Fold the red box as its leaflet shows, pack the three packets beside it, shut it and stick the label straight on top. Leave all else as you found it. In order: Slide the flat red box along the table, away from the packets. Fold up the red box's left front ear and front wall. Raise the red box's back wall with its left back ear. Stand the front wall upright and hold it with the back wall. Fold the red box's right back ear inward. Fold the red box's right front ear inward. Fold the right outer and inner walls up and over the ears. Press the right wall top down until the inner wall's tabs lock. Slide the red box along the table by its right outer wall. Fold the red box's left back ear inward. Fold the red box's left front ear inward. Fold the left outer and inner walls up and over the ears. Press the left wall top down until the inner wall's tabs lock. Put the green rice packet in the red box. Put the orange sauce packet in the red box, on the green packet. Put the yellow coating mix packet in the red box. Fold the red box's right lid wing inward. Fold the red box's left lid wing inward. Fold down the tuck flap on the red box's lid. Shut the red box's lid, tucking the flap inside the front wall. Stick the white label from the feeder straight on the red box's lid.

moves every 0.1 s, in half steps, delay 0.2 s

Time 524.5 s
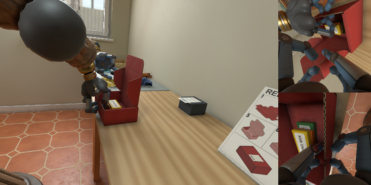C519 R463590436532594514411525538014t500501678i535500632m500534632r466500632e461500327 L461552468548553431449582527015t500501679i534500632m500466632r466500632e333479546

L442484542524502532500e508414517
L473490521512502516500e507462506
Rt500494504 L495498503e508496500
hold
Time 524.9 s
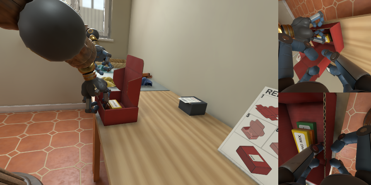C519 R463590437532594514411525538014t500500678i535500632m500534632r466500632e461500327 L449550477535572440435565539014t500500678i534500632m500466632r466500632e334460551

hold
Rt500495502
Rt500497502
Rt500495502 L499500498
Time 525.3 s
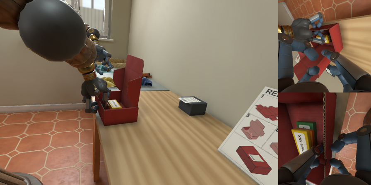C519 R463590437532594514411525538014t500501679i535500632m500534632r466500632e461500327 L450550477534572440434564540014t500500678i534500632m500466632r466500632e334460551

Rt500492504
hold
hold
R501490498 L488532482483476508500
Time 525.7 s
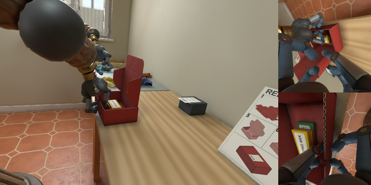C519 R462590437532594514411525537014t500501679i535500632m500534632r466500632e461500327 L450550477534572440434564540014t500500678i534500632m500466632r466500632e334460551

R502460499t500493503 L478564467464454517500e454574487
R502426499t500499500 L475566464460450516500
R497408497t500504498e523456500 L478556467467456514500
R497404497502504501500t500505497e522454502 L486546467476470510500
